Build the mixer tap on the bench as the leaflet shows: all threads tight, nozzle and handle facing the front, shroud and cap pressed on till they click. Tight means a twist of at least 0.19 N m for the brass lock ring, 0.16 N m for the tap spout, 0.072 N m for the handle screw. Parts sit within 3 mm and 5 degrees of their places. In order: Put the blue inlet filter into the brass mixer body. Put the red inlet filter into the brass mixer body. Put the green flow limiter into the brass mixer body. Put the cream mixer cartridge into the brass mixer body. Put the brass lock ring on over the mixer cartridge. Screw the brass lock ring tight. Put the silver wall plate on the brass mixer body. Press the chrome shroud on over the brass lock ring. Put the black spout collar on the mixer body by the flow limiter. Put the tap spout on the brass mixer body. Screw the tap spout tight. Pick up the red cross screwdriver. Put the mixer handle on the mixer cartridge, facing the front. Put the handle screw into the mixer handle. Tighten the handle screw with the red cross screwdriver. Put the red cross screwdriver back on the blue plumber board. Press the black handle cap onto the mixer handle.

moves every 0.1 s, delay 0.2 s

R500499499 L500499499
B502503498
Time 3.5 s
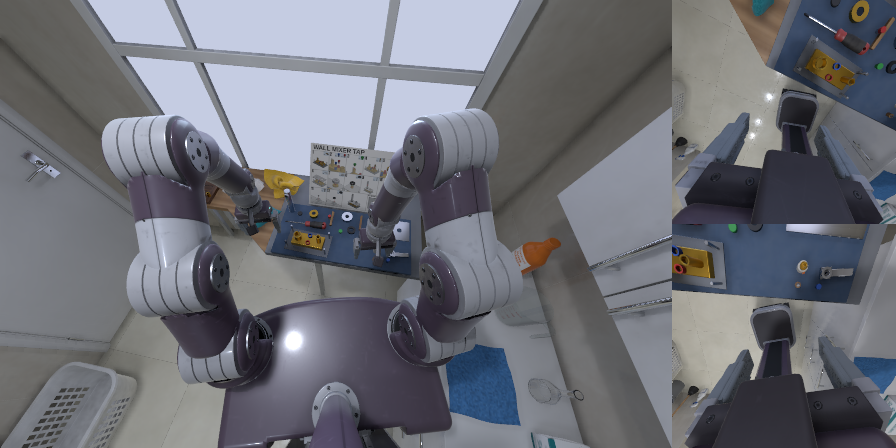C558 R527672322500600499600500508094e531548301 L435664342499600500600501507094e441550302

B507511493
B513522486
B520531480
B526539475
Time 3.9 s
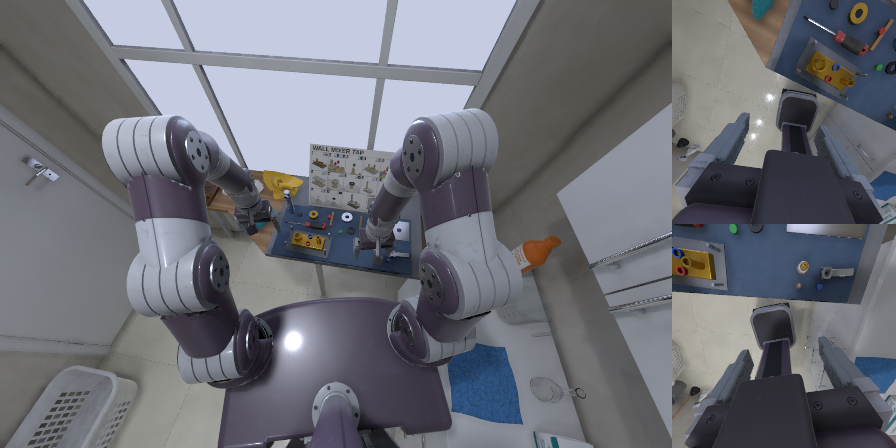C558 R526671323500600499600500508094e529548302 L434663343499600500600501507094e438550303

R496500502 B530546471
B532551468
B533552467
B533551467
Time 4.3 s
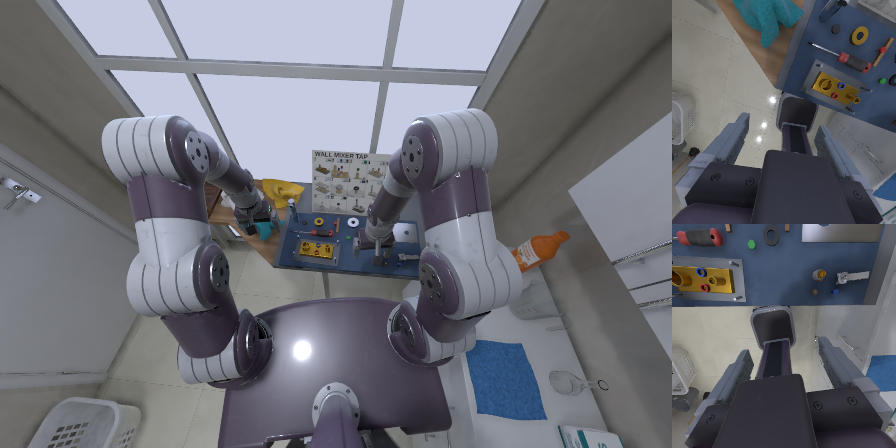C558 R527672322500600499600500508094e531548301 L435664342499600500600500507094e441550302

B532548469
B528543472
B523536477
B517528482
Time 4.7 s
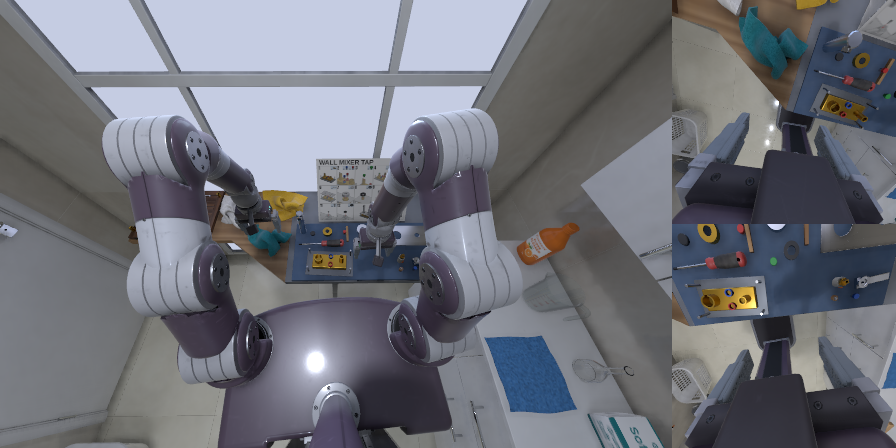C558 R527672322501600499600499508094e533548300 L435664342500600500600500507094e442550301

B511518489
hold
hold
hold
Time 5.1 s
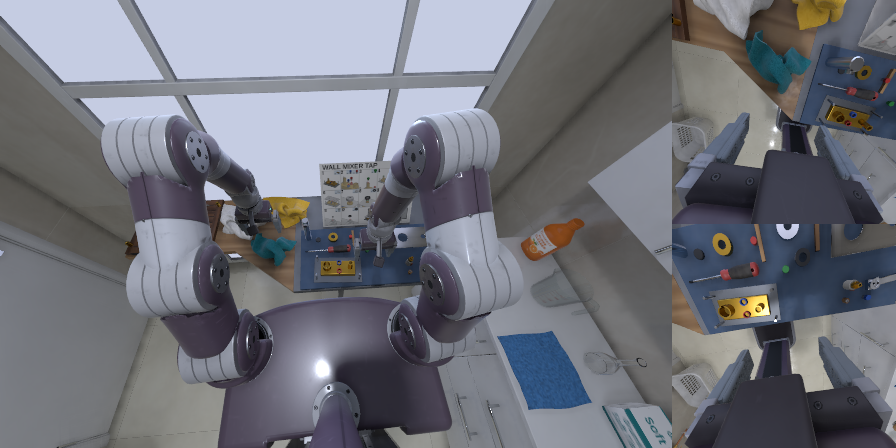C558 R528671321501600499600499508094e534548299 L436664341500600500600500507094e443549300

hold
hold
hold
hold
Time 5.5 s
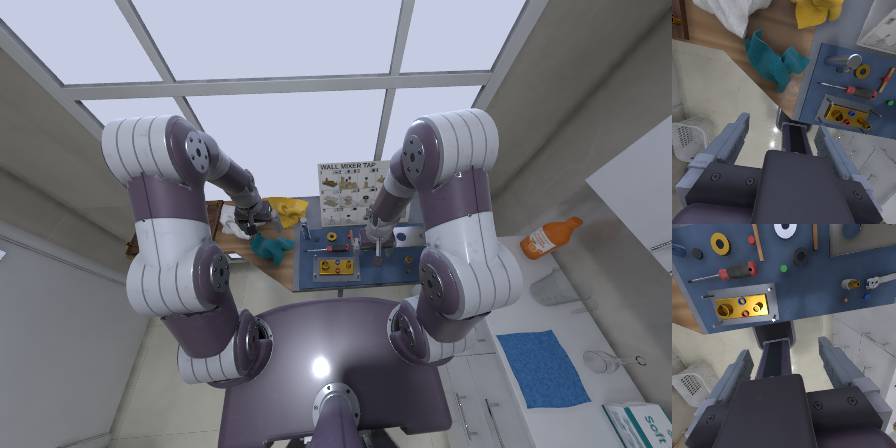C558 R526672322500600499600500508094e531548301 L435664342499600500600501507094e440550302

hold
hold
hold
R510506500500501500460 L495496504
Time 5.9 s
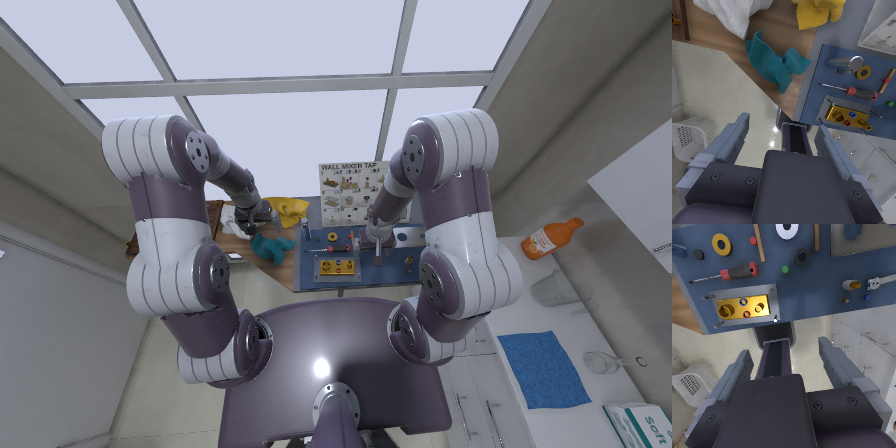C558 R527671322500600499600500508094e531548301 L435664342500600500600500507094e441549301

R521513501500503500460 L489494509
R533521503500504500460 L492495507
R544528504501505500475
R550532503501506499500 L501499499500500500500
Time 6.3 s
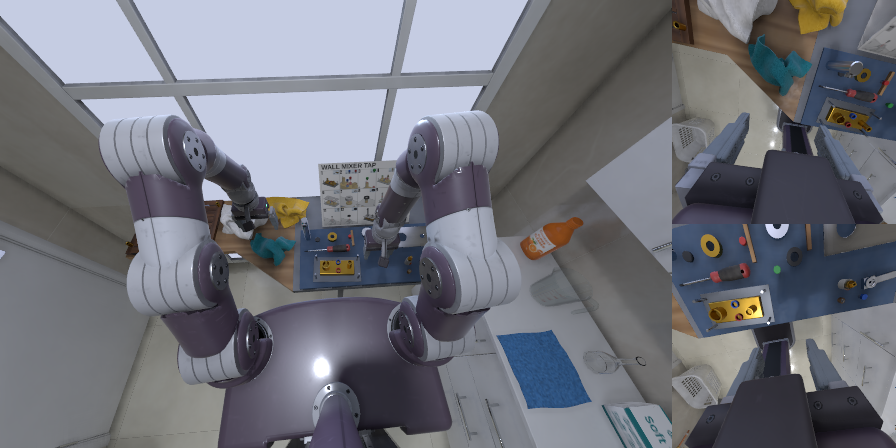C558 R535677323500600498600500504052e537552306 L432662345500600500600500507094e440550302

R552532503501507499500
R552532503501507499500e542532511 Le500501502
R551531504501506500500e542533502 L500499499e500500502
R551530505501506499500 Le500500501
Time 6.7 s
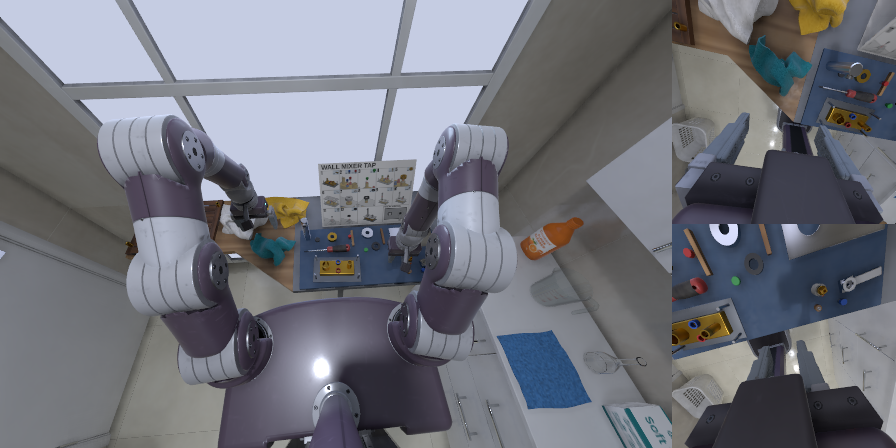C558 R556692324500600499600500494036e555566316 L432662344500600500600500507094e439550302

R551529506501507499500
R550529505501507500500
R546527505501506500500e535530496 Le500501502
R536520504501504500500e524523493
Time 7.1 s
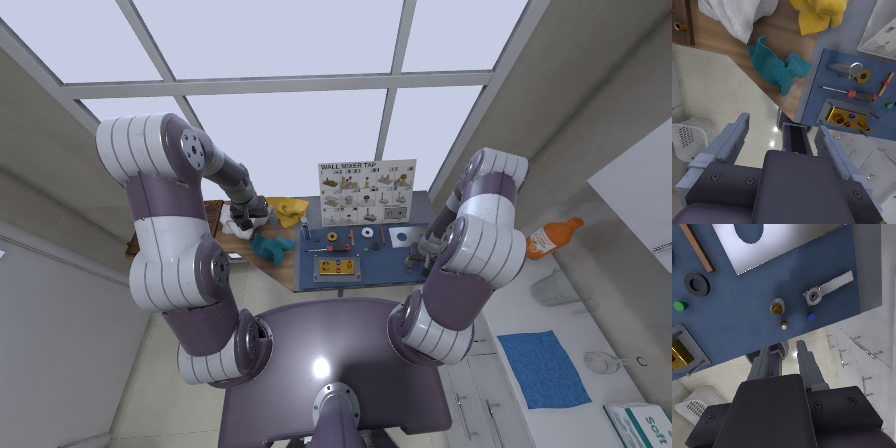C558 R578706325500600499599500484036e574580318 L432662345500600500600500507094e439549302

R523512502501503499500e514515494 Le500501501
R511505500
R503501499
hold
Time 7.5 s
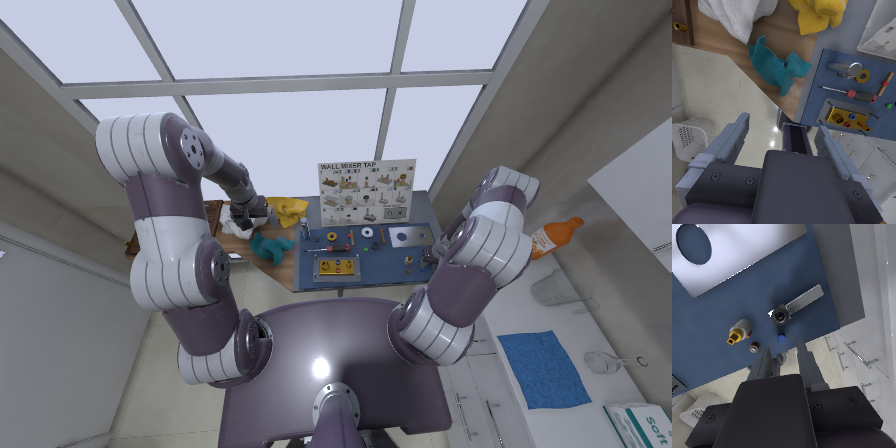C558 R589713327500600499598500480036e580587316 L432661345500600500600500507094e439549302

hold
hold
hold
R499498499 L499499498
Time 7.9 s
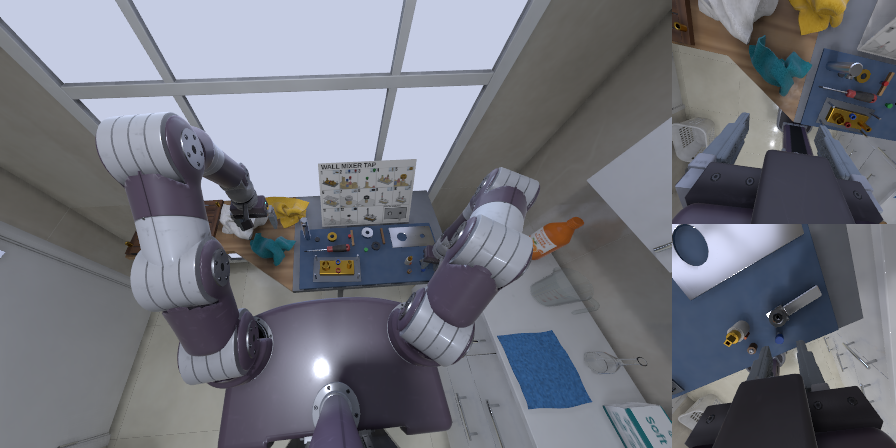C558 R589713327500600500598500480036e581587315 L432662345500600500600500507094e439549302

hold
L499499498
hold
hold
R498505499
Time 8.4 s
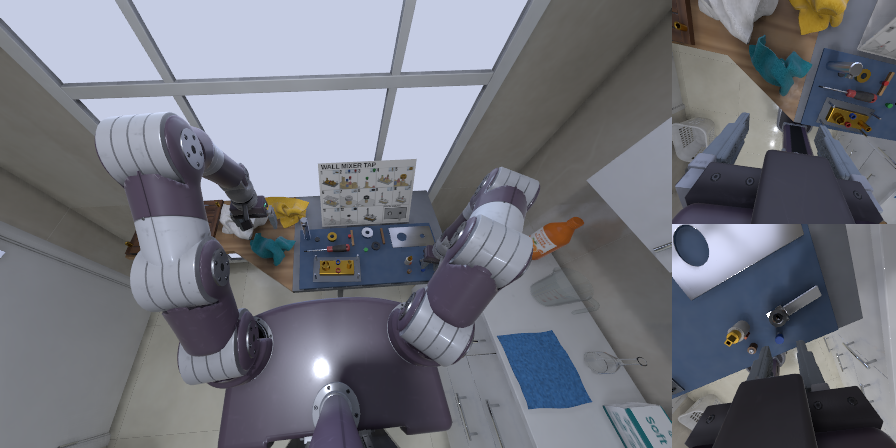C558 R589713327500600500598500480036e581587316 L432661344500600500600500507094e439549302

R496512500
R496517501
R496519501
R497516500
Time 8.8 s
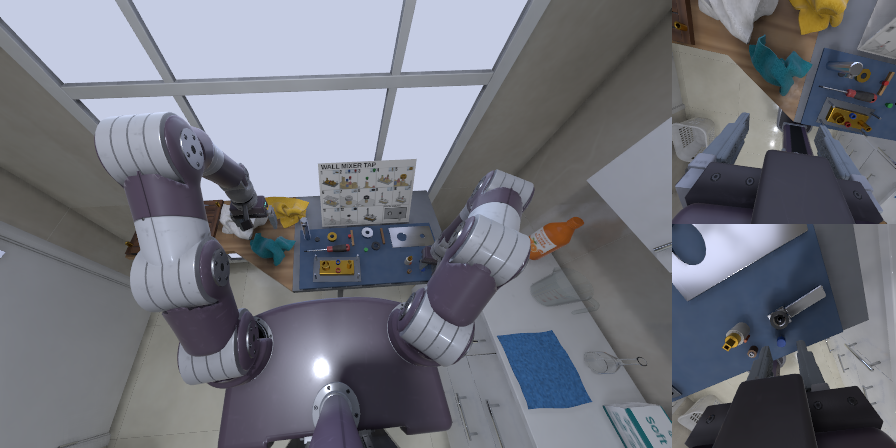C558 R588718327500600500598500480036e581592317 L432661344500600500600500507094e439549302

R499511500501500500500
R500505499
hold
R499499499
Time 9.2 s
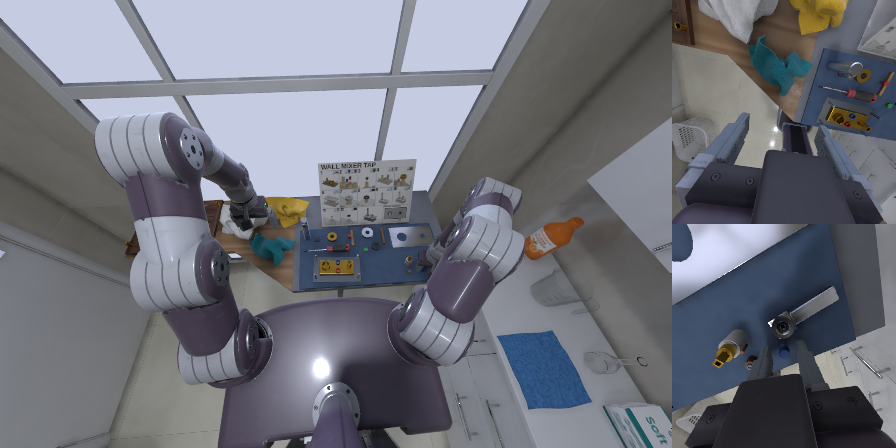C558 R587724327500600500598500480036e581597318 L432661344500600500600500507094e439549302

R499499499500500500472
hold
hold
hold
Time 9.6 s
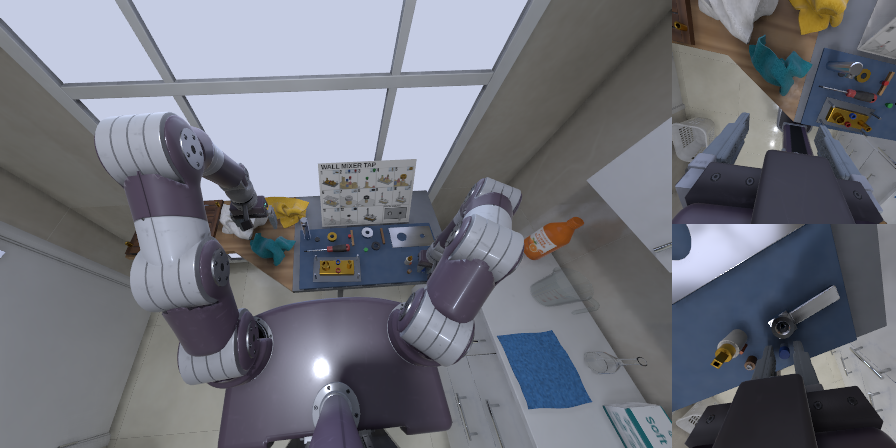C558 R587724327500600500598500480013e581597318 L432661344500600500600500507094e439549302

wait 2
R499489500
R498477500
R494464499500498500500
R489455499500497501500
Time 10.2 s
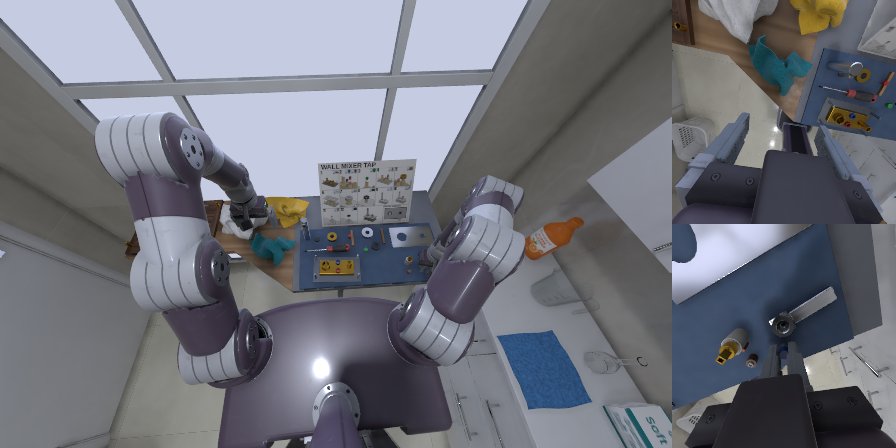C558 R587719327500600500598500480013e580593318 L432661344500600500600500507094e439549302

R478454500500495501500
R467457501499492501500
R456467502499489500500
R449479502500487500500
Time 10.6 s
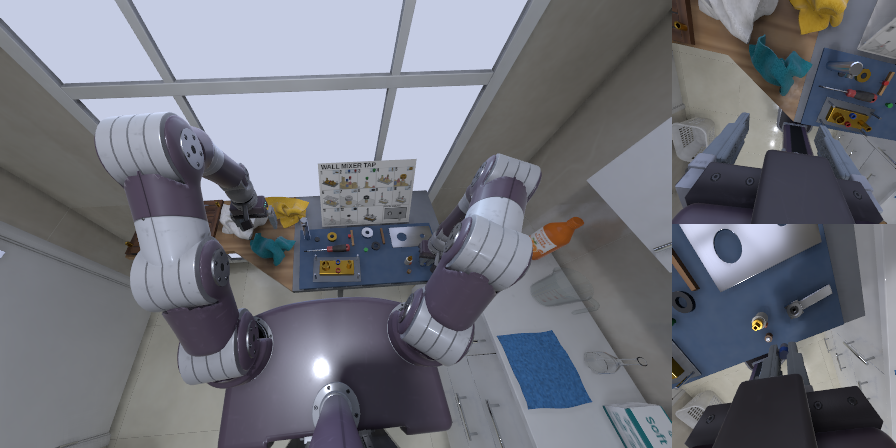C558 R578700328500600501599500488013e571574315 L432661344500600500600500507094e439549302

R445489503500486501500
R443495502499486501500
R443498503499485501500
R443499503500485501500
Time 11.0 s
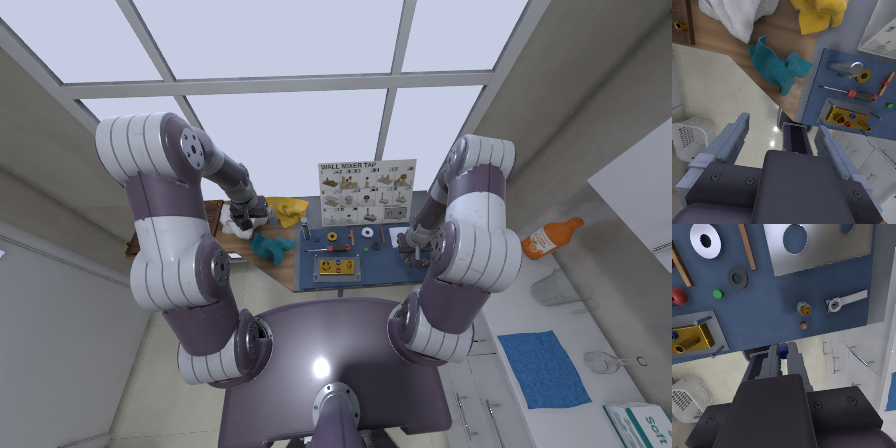C558 R555694330500600500600500508013e553568317 L432661344500600500600500507094e439549302

R442499502500486501500
R442499503500486500500
R442500504500485500500
R443503503500485501500
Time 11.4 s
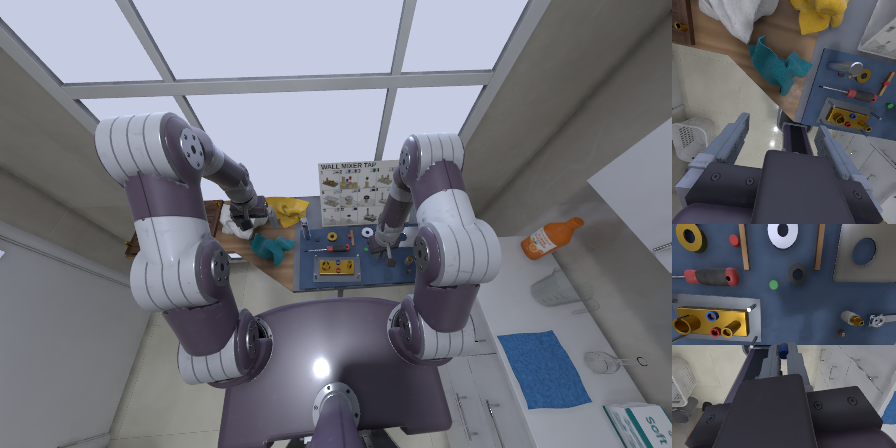C558 R531694331501600500595500530013e532568318 L432661344500600500600500507094e439549302

R446510502500486501500
R451517501500488501500
R461525501500490501500
R473530500501493502500
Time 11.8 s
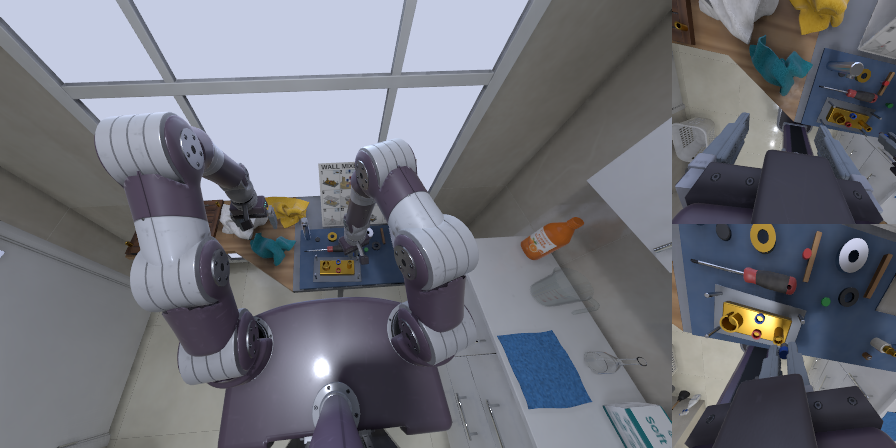C558 R508699333501600500587499549013e515574317 L432661344500600500600500507094e440549302

R486528500501496502500
R495520499
R499510499
hold
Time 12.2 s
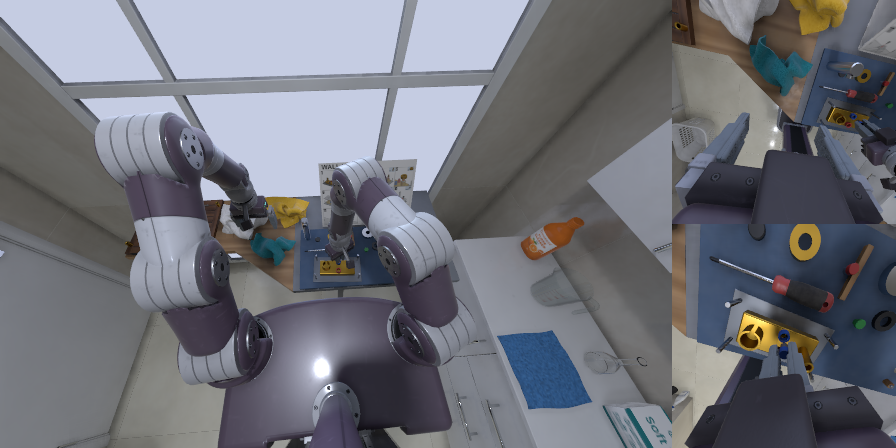C558 R501710334500600500583500555013e508585320 L432661344500600500600500507094e440549302

hold
hold
hold
R500500500
R500501501
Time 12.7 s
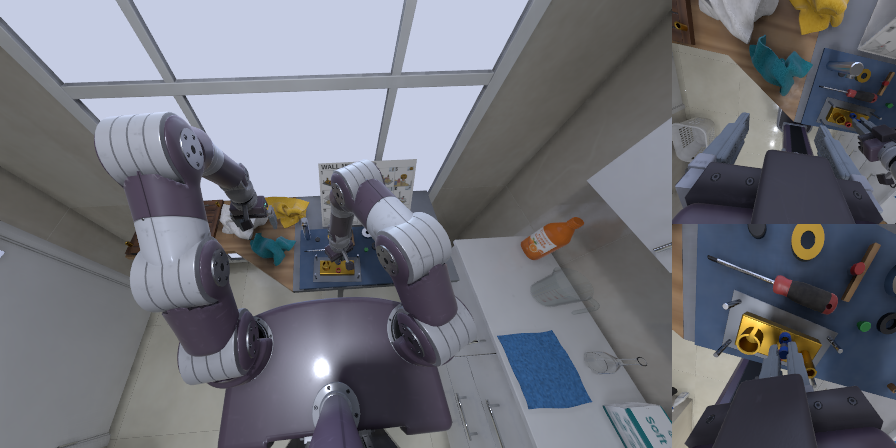C558 R500711334500600500583500555013e508585320 L432661344500600500600500507094e440549302

R500501502
R500500502
R500501502
R501503501
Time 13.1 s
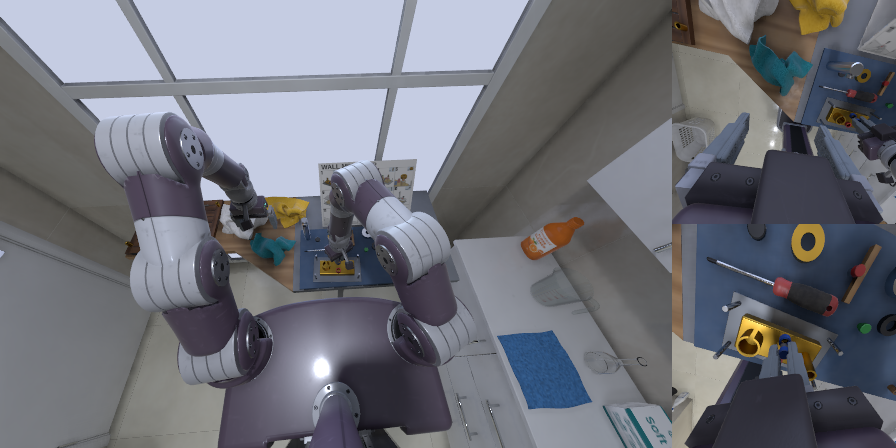C558 R500712335500600500583500555013e508586320 L432661344500600500600500507094e439549302

R501504499
R501504499
R501504499
R501504499
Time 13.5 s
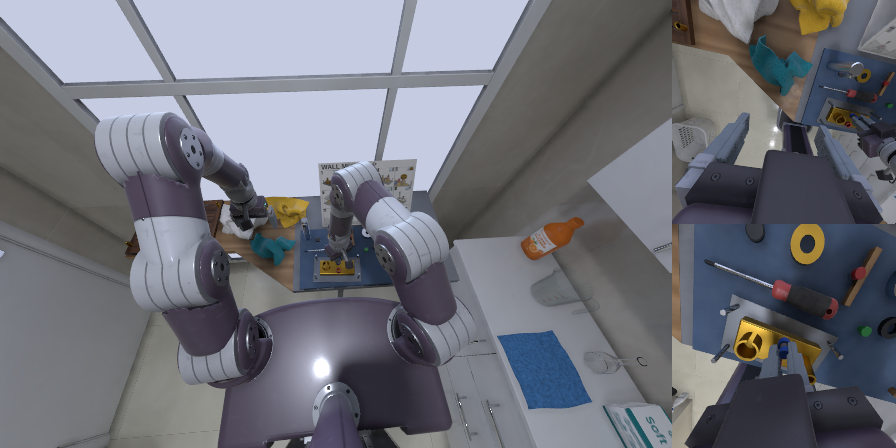C558 R500713335500600500583500555013e508588321 L432661344500600500600500507094e439549302

R500505499
R500507499
R500500500
hold
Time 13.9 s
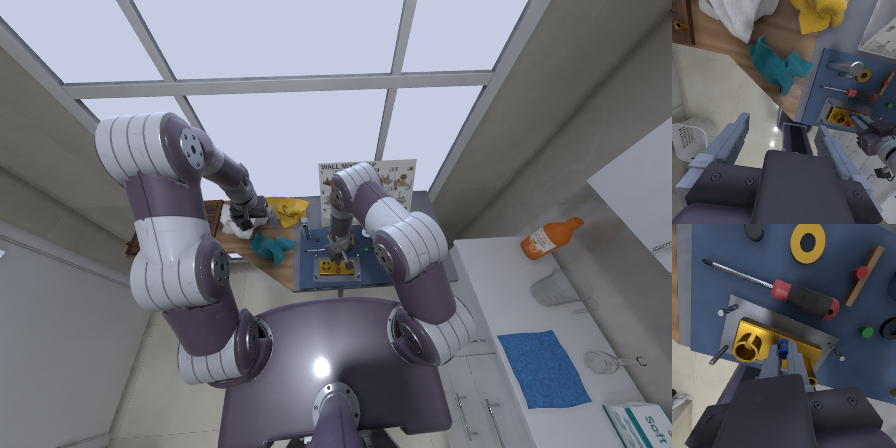C558 R500714336500600501584500555013e507589322 L432661345500600500600500507094e439549303

R500499500
hold
hold
hold
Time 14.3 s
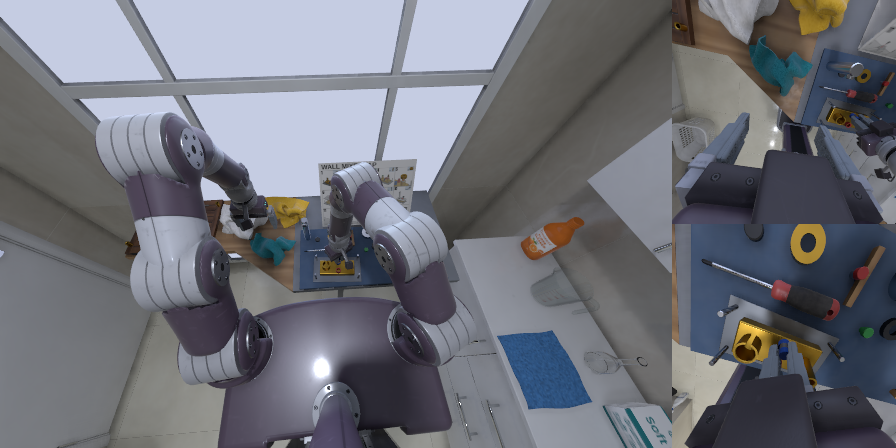C558 R500714335500600500583500555013e508588321 L432661344500600500600500507094e440549302

hold
R501501499
R501503499
R501505499
R501507499
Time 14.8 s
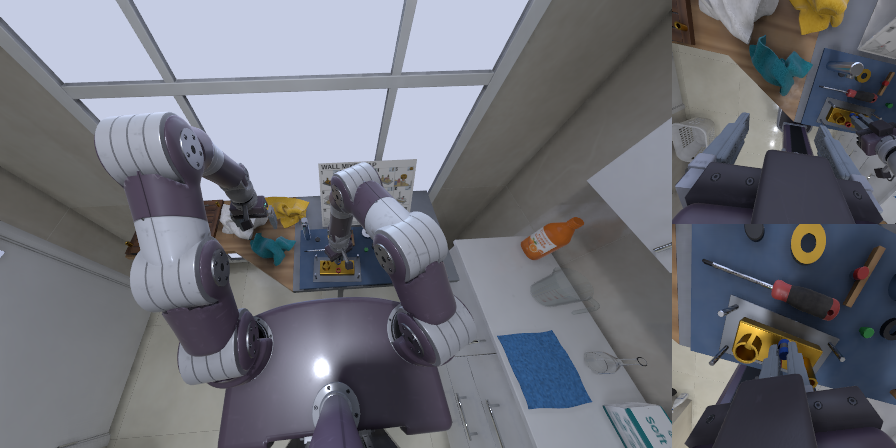C558 R500714335500600500583500555013e508589321 L432661344500600500600500507094e440549302

R501499499
hold
R500500500
hold
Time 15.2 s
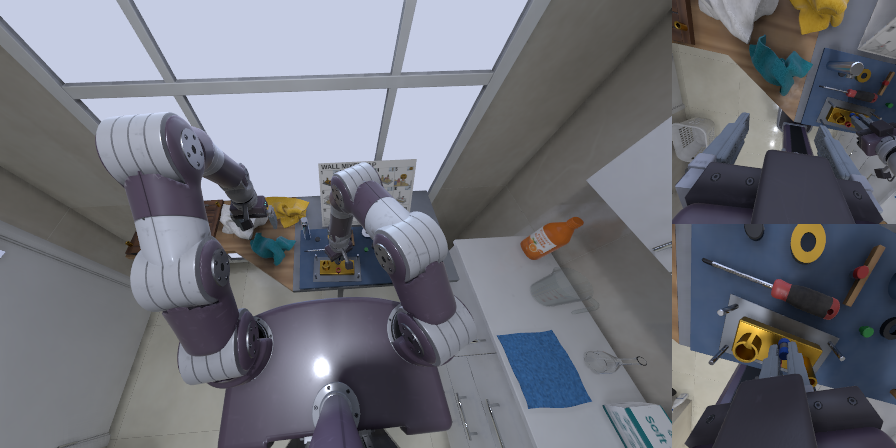C558 R500714335500600500583500555013e508588321 L432662344500600500600500507094e439549302

hold
hold
hold
R500501499
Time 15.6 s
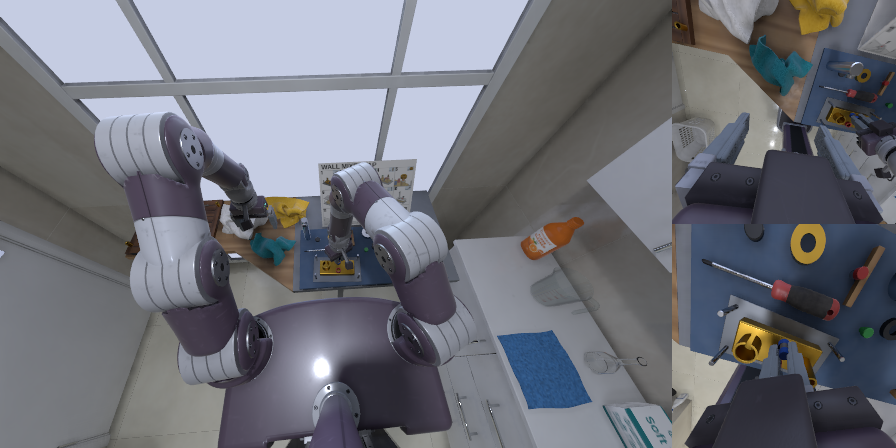C558 R500714335500600500583500555013e508589321 L432661344500600500600500507094e439549302

hold
hold
R500502499
R501502499
hold
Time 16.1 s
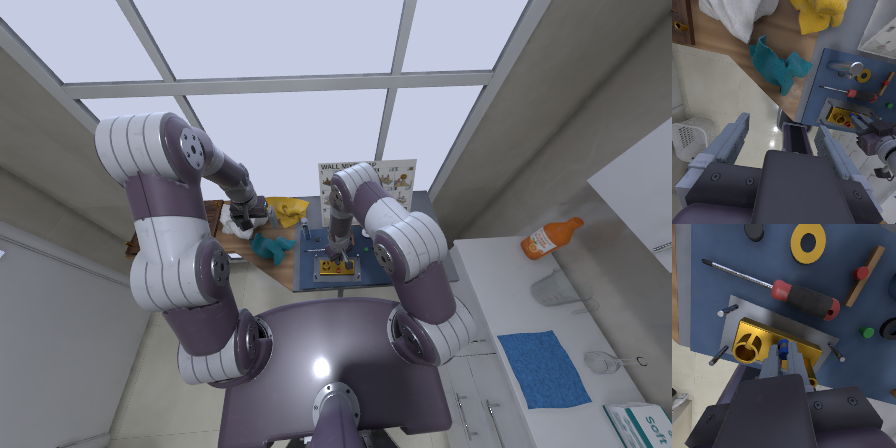C558 R500714335500600500583500555013e507589321 L432661344500600500600500507094e439549302

R500502498
hold
R500502499
R499502499
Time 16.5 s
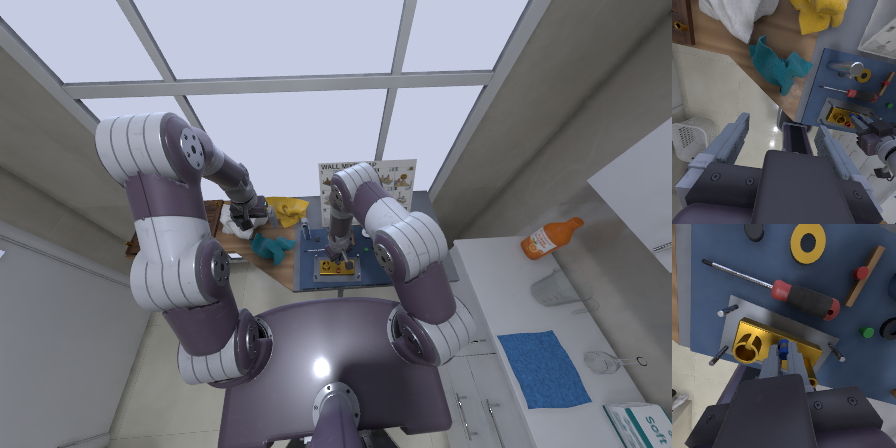C558 R500714335500600501583500555013e507589321 L432661344500600500600500507094e439549302

hold
R500501500
R500501501
R500502501
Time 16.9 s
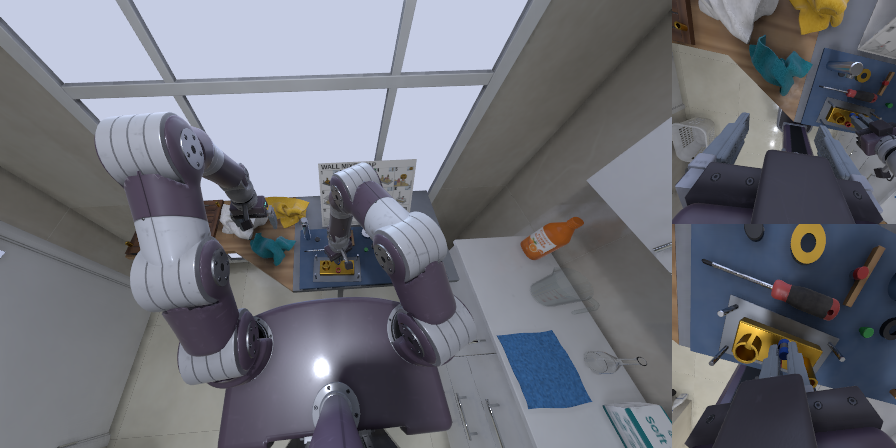C558 R500714336500600500583500555013e507589321 L432661344500600500600500507094e439549302

R501502500
R502502500
hold
R503502500
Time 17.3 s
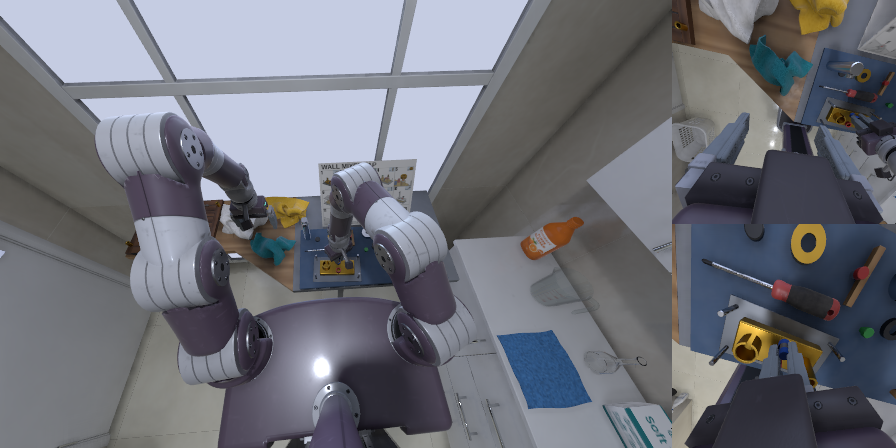C558 R500714336499600500583500555013e508589322 L432661345500600500600500507094e440549302

R503502499
R502501498
R502502497
hold
